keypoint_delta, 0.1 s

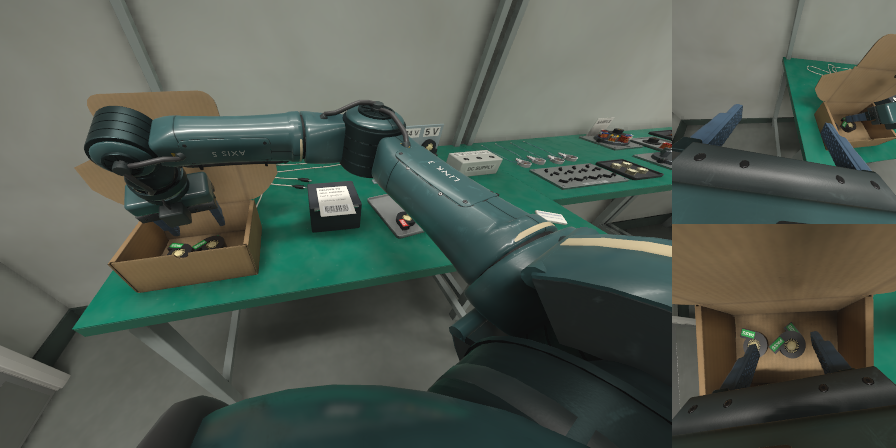R -274 289 339, -15 92 37, 93 0 37, 72. L -556 139 184, 4 50 86, 100 1 -6, 110. Base. Head -31 40. Camera 371, 0 65 76, 100 0 0

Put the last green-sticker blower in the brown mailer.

R511457502504500502496500498 L500500500 B500500500 E500500
